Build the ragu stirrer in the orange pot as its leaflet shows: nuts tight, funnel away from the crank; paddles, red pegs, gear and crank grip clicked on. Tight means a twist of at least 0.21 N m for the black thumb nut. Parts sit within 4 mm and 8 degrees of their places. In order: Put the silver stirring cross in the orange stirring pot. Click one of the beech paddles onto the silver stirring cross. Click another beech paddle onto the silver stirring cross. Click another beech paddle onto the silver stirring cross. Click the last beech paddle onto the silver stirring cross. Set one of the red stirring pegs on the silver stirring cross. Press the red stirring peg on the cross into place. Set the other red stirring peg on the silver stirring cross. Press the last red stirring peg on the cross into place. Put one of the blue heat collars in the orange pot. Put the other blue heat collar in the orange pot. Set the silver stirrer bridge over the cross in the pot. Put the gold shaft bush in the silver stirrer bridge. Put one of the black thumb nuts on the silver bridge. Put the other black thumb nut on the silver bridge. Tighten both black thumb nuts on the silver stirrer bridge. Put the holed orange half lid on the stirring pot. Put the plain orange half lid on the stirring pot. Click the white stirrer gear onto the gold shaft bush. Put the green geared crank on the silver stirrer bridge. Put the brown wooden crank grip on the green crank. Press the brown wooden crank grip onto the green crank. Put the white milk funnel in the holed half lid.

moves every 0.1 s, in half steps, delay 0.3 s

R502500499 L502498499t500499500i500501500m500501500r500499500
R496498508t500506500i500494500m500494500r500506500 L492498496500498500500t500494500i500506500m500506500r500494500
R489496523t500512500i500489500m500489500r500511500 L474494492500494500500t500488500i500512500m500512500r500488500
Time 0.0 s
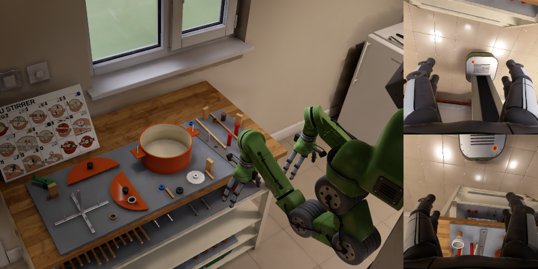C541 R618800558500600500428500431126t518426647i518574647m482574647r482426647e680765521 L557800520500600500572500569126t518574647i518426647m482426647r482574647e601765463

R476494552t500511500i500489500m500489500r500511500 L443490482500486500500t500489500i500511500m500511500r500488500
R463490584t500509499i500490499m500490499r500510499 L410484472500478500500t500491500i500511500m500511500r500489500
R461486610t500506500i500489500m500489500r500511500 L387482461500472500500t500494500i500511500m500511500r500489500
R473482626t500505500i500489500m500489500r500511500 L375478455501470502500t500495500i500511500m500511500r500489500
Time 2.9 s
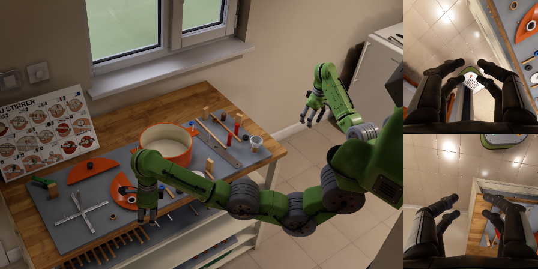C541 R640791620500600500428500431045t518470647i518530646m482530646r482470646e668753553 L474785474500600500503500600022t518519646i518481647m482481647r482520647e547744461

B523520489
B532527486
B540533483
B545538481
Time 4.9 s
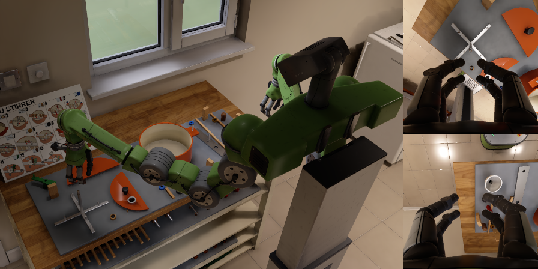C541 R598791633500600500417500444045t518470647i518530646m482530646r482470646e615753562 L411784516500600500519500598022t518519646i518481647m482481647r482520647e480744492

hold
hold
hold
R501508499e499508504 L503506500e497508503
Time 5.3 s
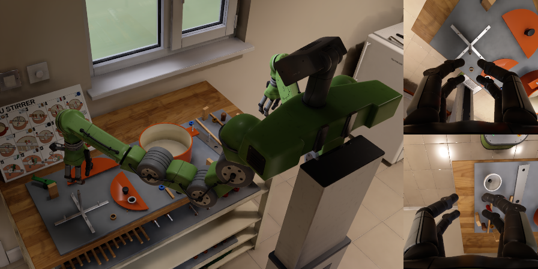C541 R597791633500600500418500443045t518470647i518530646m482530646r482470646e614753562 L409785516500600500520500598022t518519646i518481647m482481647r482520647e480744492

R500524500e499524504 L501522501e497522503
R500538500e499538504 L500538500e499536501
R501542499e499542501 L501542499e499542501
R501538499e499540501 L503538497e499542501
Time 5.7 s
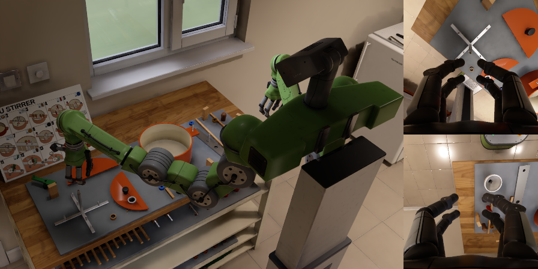C541 R598792633500600500417500444045t518470647i518530646m482530646r482470646e614754562 L410786516500600500519500598022t518519646i518481647m482481647r482520647e480744492

R504528499e500530503 L504526499e499530501
Le499514501
hold
hold
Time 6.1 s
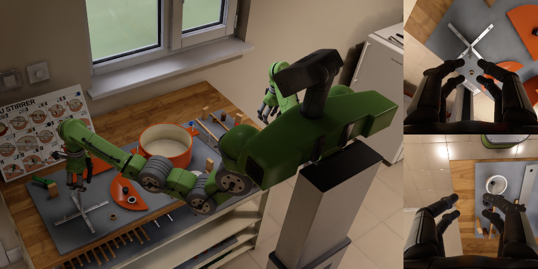C541 R597801633500600500417500443045t518470647i518530646m482530646r482470646e614763562 L410796516500600500519500598022t518519646i518481647m482481647r482520647e480753492

R501500499
hold
E497502
E484515
E465531
E456539
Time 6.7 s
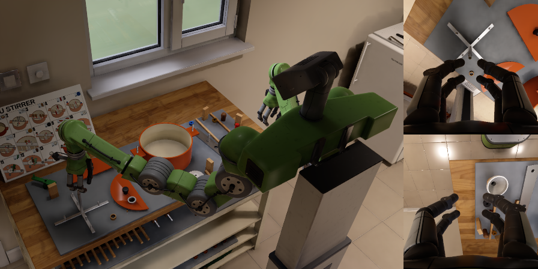C541 R597802633500600500417500444045t518470647i518530646m482530646r482470646e614764562 L410796516500600500520500598022t518519646i518481647m482481647r482520647e480755492

E465531
hold
hold
hold
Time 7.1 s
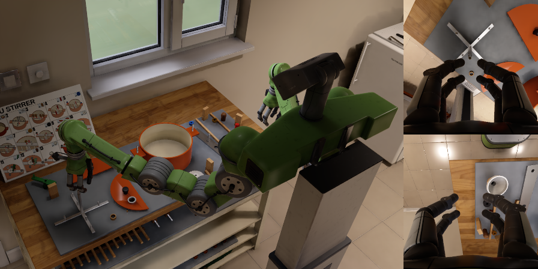C541 R597802633500600500417500444045t518470647i518530646m482530646r482470646e614764562 L410796516500600500520500598022t518519646i518481647m482481647r482520647e480755492

hold
hold
hold
hold
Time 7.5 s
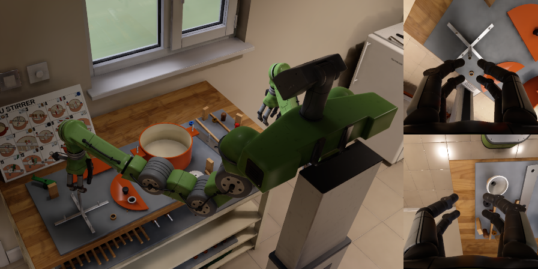C541 R597802633500600500417500444045t518470647i518530646m482530646r482470646e614764562 L410796516500600500520500598022t518519646i518481647m482481647r482520647e480755492

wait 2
L502516497
L502536494500498500500e503516499
L502550494e505522496
L502552497
L504548498
L503536499
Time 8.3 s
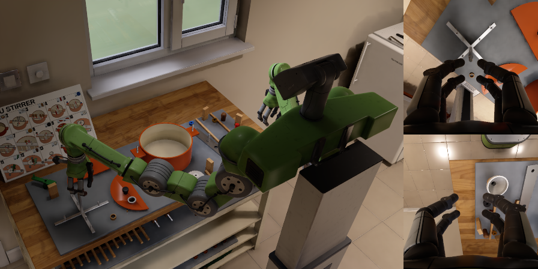C541 R597802633500600500417500444045t518470647i518530646m482530646r482470646e614764562 L410801516500600500519500598022t518519646i518481647m482481647r482520647e480757491

L503520499
hold
hold
hold
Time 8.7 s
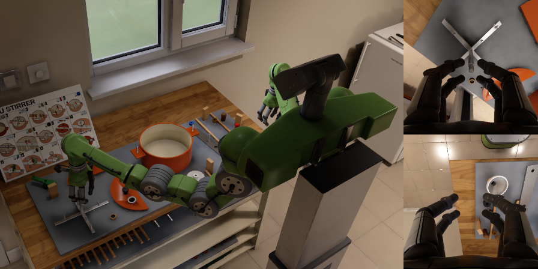C541 R597802633500600500417500444045t518470647i518530646m482530646r482470646e614764562 L410811515500600500519500598022t518519646i518481647m482481647r482520647e481762491

hold
Lt500495500i500505500m500505500r500495500
hold
Lt500495500i500505500m500505500r500495500
Lt500495500i500505500m500505500r500495500
Lt500495500i500505500m500505500r500495500
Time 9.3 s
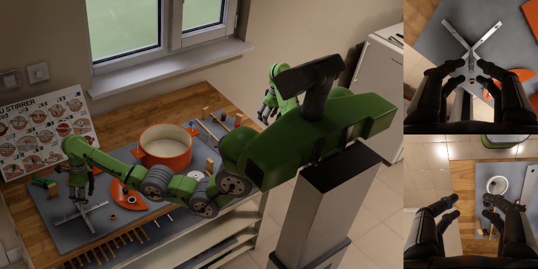C541 R597802633500600500417500444045t518470647i518530646m482530646r482470646e614764562 L410811515500600500519500598018t518517646i518483647m482483647r482518647e481763491

Lt500498500i500505500m500505500r500495500
Lt500501500i500501500m500506500r500495500
Lm500506500r500495500
Lm500505500r500494500
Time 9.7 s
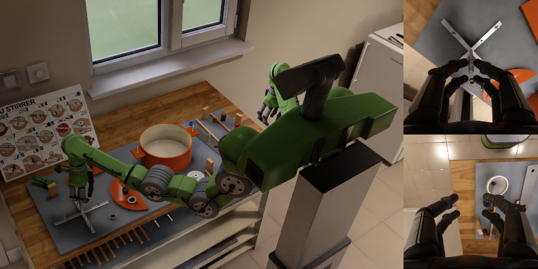C541 R597802633500600500417500444045t518470647i518530646m482530646r482470646e614764562 L410811516500600500519500598008t518512647i518488647m482489647r482512647e481763491

L503500499t500487495i500519492m500516492r500484492
Lt500478489i500530483m500526483r500474483
Lt500483492i500525487m500521487r500479487
Lt500482491i500526486m500522486r500478487
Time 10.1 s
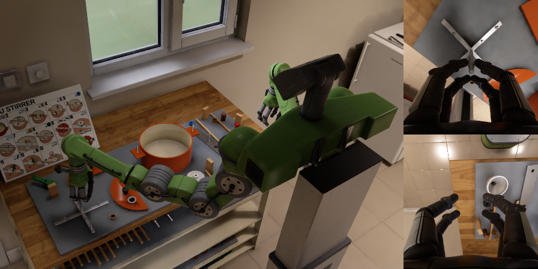C541 R597802633500600500417500444045t518470647i518530646m482530646r482470646e614764562 L410811515500600500519500598009t518513647i518488647m482494647r482507647e481763491

Li500527486m500523487r500477487
Lt500481491i500528485m500524486r500476486
Li500528484m500524485r500475485
Lt500480490i500529483m500525484
L503492499t500479489i500531482m500527483r500473483
L503484499t500478489
L507470504500498500500t500476487i500534479m500530480r500470480
L512450511502494501500t500473485i500538475m500534476r500466476
L523438523502488501500t500471482i500542470m500537471r500463472
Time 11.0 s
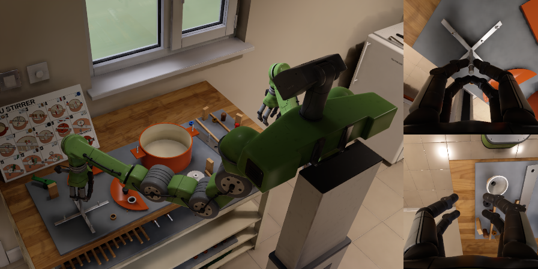C541 R597802633500600500417500444045t518470647i518530646m482530646r482470646e614764562 L410811515500600500519500598004t519511646i518490646m482496646r482505646e481763491

L538438540499480502500t500468479i500545465m500540467r500460467
L550436558500470500500t500467478i500546464m500541465r500459466
L562434573500462500500
L569428583500458500500
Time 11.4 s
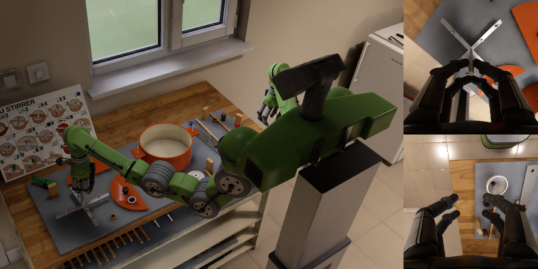C541 R597802633500600500417500444045t518470647i518530646m482530646r482470646e614764562 L413802519500600500512500599004t519510646i518490646m482496645r482505645e482759492

L574426587500456500500
L574424587500456500500
L573426585501456498500
L569434580501458498500
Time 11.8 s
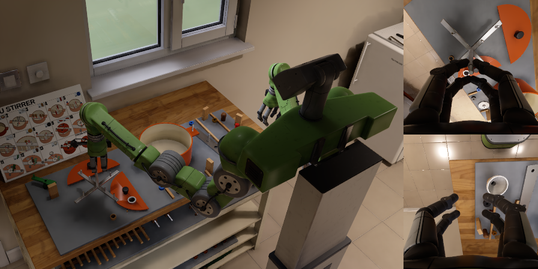C541 R597802633500600500417500444045t518470647i518530646m482530646r482470646e614764562 L425788536499600500484500599003t519510646i518490646m482496645r482505645e488753499

L565448575500462500500
L565466575500462500500
L570482582501458498500
L578492592501454498500
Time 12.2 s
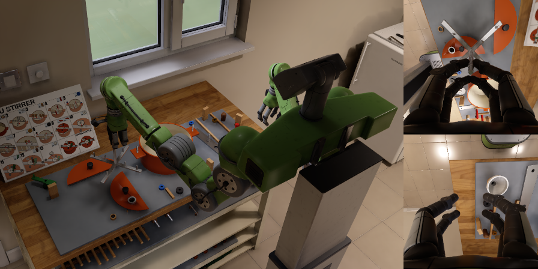C541 R597802633500600500417500444045t518470647i518530646m482530646r482470646e614764562 L440774554500600500453500588003t519510646i518490646m482496645r482505645e495741507

L584496598500450500500
L585496599500448500500
L584494598502448501500
L576494590502452501500
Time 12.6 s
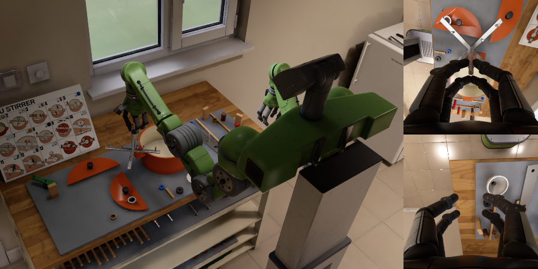C541 R597802633500600500417500444045t518470647i518530646m482530646r482470646e614764562 L455772573500600500427500569003t519510646i518490646m482496645r482505645e501737516

L568496578502458501500e522496556
L555500561503466499500e519494544
L541508547503474499500e516500533
L527522531502482501500e511510522
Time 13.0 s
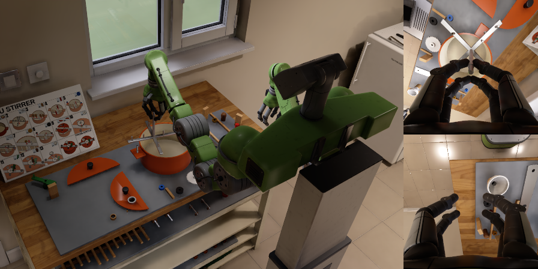C541 R598802634500600500417500444045t518470647i518530646m482530646r482470646e614764562 L473772594500600499407500538003t519510646i518490646m482496645r482505645e507736530

Re499498504 L518536517502488501500e507526514
L509538508502492501500e503524507
L503528502
L501512498
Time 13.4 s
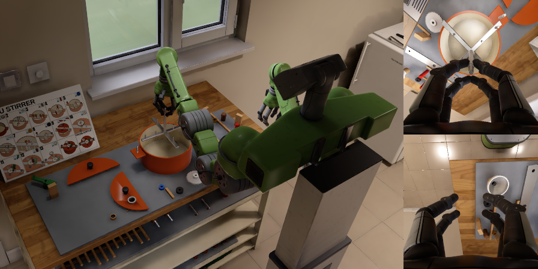C541 R598802634500600500417500444045t518470647i518530646m482530646r482470646e614764562 L481776605500600499402500521003t519510646i518490646m482496645r482505645e511736537

L501502496
hold
hold
hold
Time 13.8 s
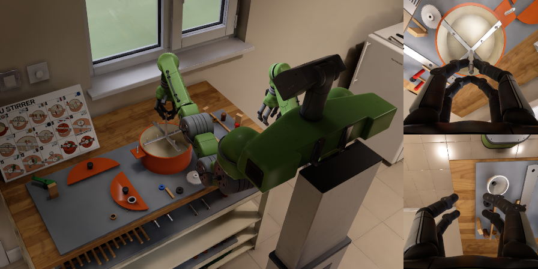C541 R598802634500600500417500444045t518470647i518530646m482530646r482470646e614764562 L482782606500600500402500518003t519510646i518490646m482496645r482505645e512741538

hold
hold
L500494493
hold
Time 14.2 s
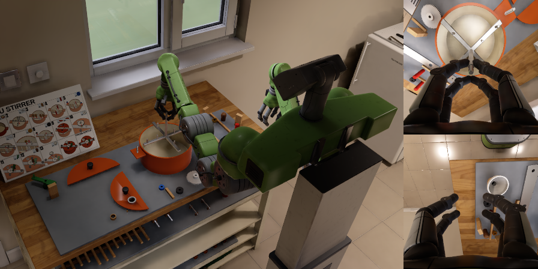C541 R598802634500600500417500444045t518470647i518530646m482530646r482470646e614764562 L482782606500600500402500518003t519510646i518490646m482496645r482505645e512741538

hold
hold
L501496496
hold
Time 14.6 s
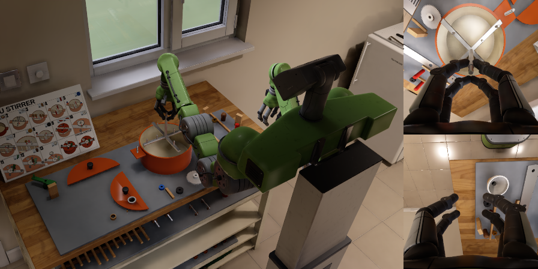C541 R598802634500600500417500444045t518470647i518530646m482530646r482470646e614764562 L482782606500600500402500518003t519510646i518490646m482496645r482505645e512741537

hold
hold
hold
hold
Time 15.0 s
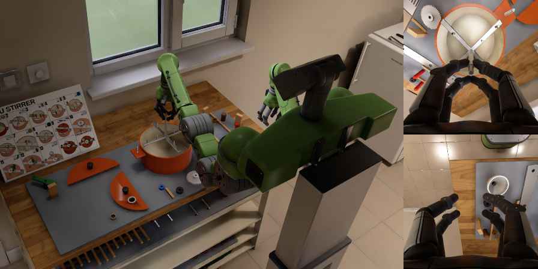C541 R598802634500600500417500444045t518470647i518530646m482530646r482470646e614764562 L481782606500600500402500518003t519510646i518490646m482496645r482505645e512741537

hold
L502504494498500499500
L501514491499502497500
L501520491
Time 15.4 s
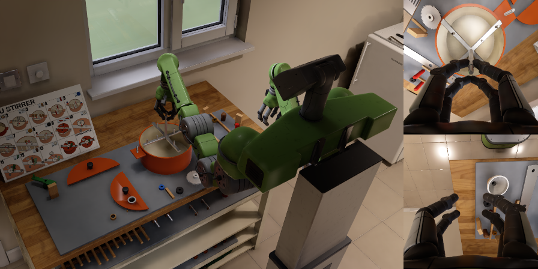C541 R598802634500600500417500444045t518470647i518530646m482530646r482470646e614764562 L482782606500600500402500518003t519510646i518490646m482496645r482505645e512741537

L502522494
L502538497
L501558496t500473481i500538468
L501572496i500538469r500459466
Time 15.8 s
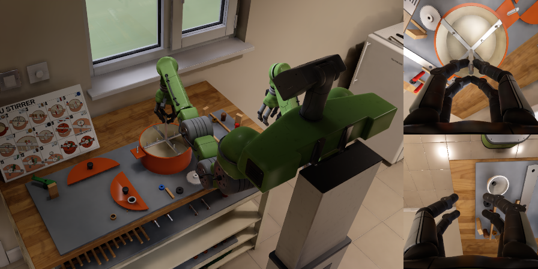C541 R598802634500600500417500444045t518470647i518530646m482530646r482470646e614764562 L482786605501600500402501519003t519509646i518490646m482496645r482505645e512744537

L501576496
L501568496t499501503i500499503m500500502r500499502
L501554496
L502562494t499492496i500511496m500515492r500485492
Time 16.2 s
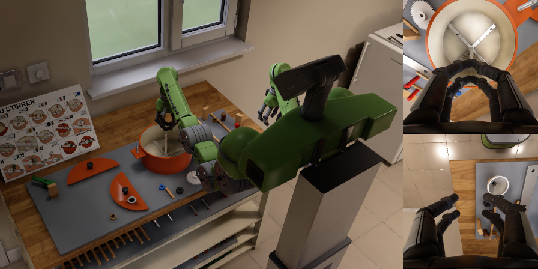C541 R598802633500600500417500444045t518470647i518530646m482530646r482470646e614764562 L482799605501600500402501519000t519504644i518497644m482496645r482505645e512752536

L498566496t500491495i500506500m500514493r500487493
Lt500493496i500500503m500508495r500492495
Lt500489496m500509496r500491496
Lt500488495i500496508m500511495r500489495
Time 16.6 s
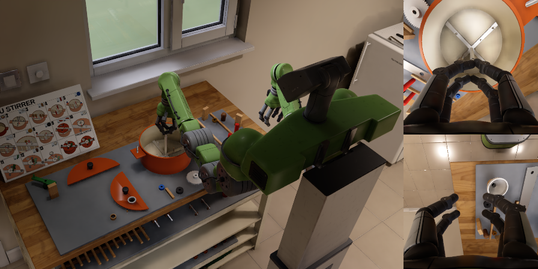C541 R599802632499600500417500444045t518470647i518530646m482530646r482470646e614764562 L483803605499600501402499519000t519513648i518504637m482495647r482506647e512756536

Lt500487495i500497508m500512494r500488494
L495548497t500486495i500498508m500514494r500487494
L493536496t500485494i500499507m500515493r500486493
L493520496t499484494i500500507m500516492r500484493
L495502497t499483493i500501506m500517491r500483492
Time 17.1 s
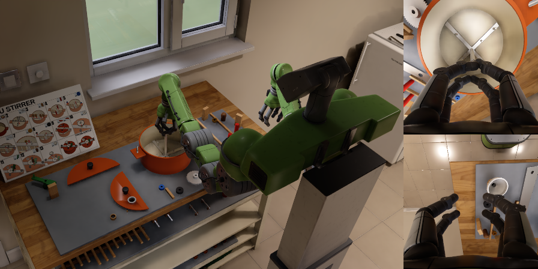C541 R599802632500600500417500444045t518470647i518530646m482530646r482470646e614764562 L483804605499600501402498518000t519514648i518506634m482495646r482506646e512757536

L495482497t500483492i500503503m500518490r500482490
L498464496t500482492i500505501m500519490r500481490
L502448494t500481491i500508498m500521489r500480489
L504442493t500480491i500509497m500522488r500479488
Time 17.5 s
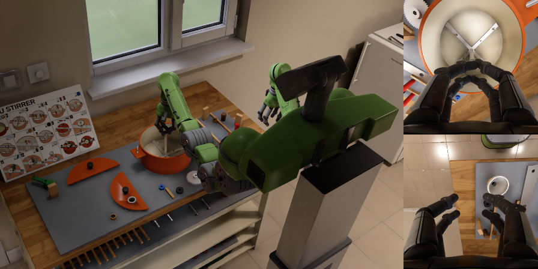C541 R598802634500600500417500443045t518470647i518530646m482530646r482470646e614764562 L482803605500600499402500519000t518514648i518505638m482495646r482506646e512756536

L502444494t500480490i500511496m500523487r500477487
L501446496t500479489i500512494m500524485r500476486
L499450497t500478488i500513493m500526484r500475485
L499458497t500477488i500514493m500527484r500474484
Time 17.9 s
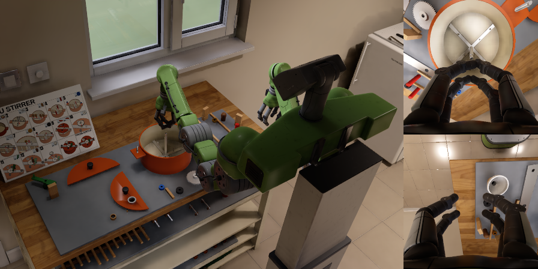C541 R598802633500600500417500444045t518470647i518530646m482530646r482470646e614764562 L482792605501600500402501519000t518513648i518504640m482495646r482506646e512751536

L499466497t500483492i500506498m500518490r500482490
L501480496t500490496i500497503m500508496r500492496
Lt500494497i500493504m500503498r500497498
Li500493504m500503498r500497498
